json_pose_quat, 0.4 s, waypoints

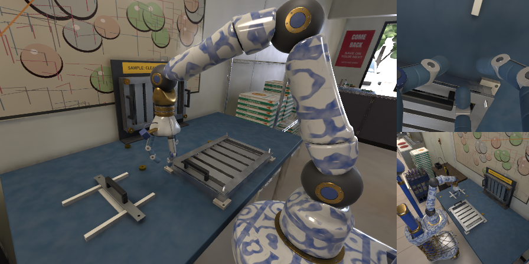R 472 135 986, -5 2 -100, 97 -25 -6, 34, tips 0 -25 147, 21 12 146, -22 12 146. Base. Camera 73 455 1301, 59 -70 -39, -74 -66 7
{"arm": {"position": [0.472, 0.135, 0.986], "rotation": [0.023, -0.789, -0.613, 0.016], "gripper": 0.034, "thumb": [0.000, -0.025, 0.147], "index": [0.021, 0.012, 0.146], "middle": [-0.022, 0.012, 0.146]}, "base": [0.000, 0.000, 0.000]}

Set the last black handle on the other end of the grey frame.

{"arm": {"position": [0.498, 0.188, 0.985], "rotation": [0.016, -0.539, -0.842, 0.012], "index": [0.020, 0.012, 0.146], "middle": [-0.021, 0.013, 0.147]}}
